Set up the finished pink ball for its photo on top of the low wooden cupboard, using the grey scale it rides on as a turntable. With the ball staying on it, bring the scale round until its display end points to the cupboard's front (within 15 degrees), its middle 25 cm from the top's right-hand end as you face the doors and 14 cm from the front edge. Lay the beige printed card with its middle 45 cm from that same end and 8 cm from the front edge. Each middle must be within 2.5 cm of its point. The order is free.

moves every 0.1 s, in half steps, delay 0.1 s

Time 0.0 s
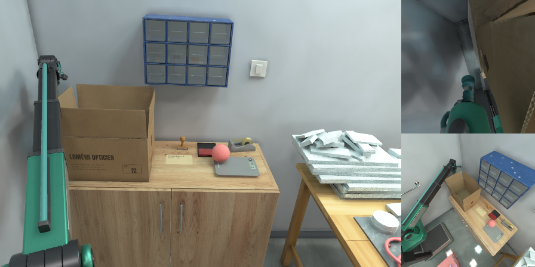C527 R337632564500600500600500504040e346591542

hold
R501488498
R502468497
R509442494
R517420492
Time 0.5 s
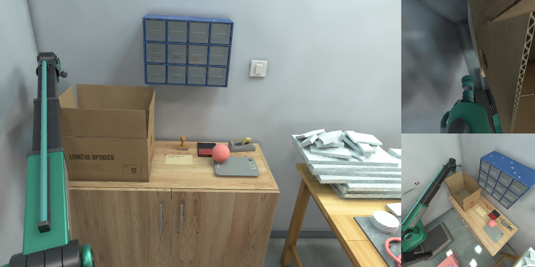C527 R337628563500600500600500504040e346588541

R530406491503500502500
R543404490508500503500
R557412491511500502500
R571420492511500502500
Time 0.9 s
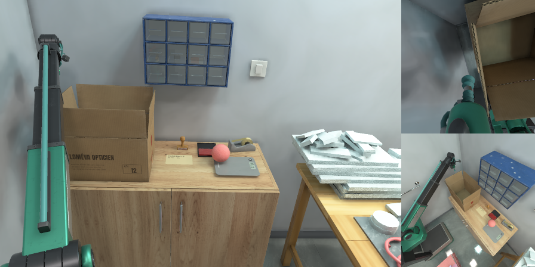C527 R345608561499600504600501504040e353571539

R582428493511500502500
R589440493511500502500
R595450495509500501500
R602460497507500500500
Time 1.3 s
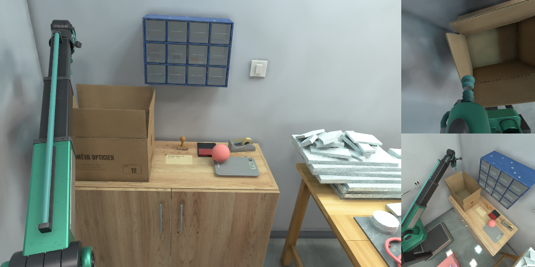C527 R363593560497599512600503504040e369557533

R604470496
R607480495504500498500
R604488496504500498500
R606494497
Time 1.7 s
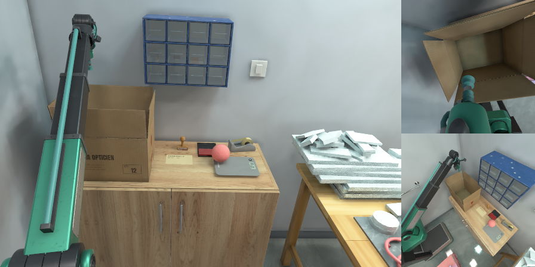C527 R387587559497599516600502504040e389552530

R608500498501500498500
R609506499501500496500
R608512498
R608518498498502496500
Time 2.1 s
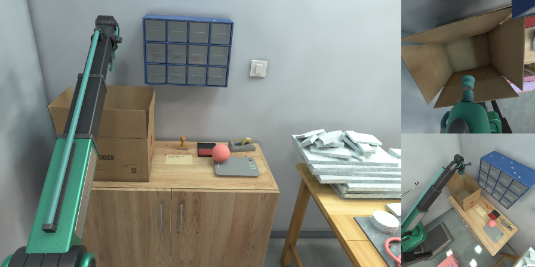C527 R410587558499599516600501505040e410552529

R605522499
R604526500497500498500
R604530500495500497500
R605532499495500497500
